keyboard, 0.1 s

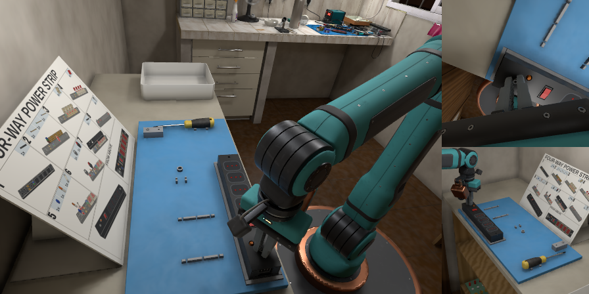R 119 448 280, 0 100 1, -77 -1 63, 8. Camera 514, 5 61 79, 100 -9 0

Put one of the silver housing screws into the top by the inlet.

> x8
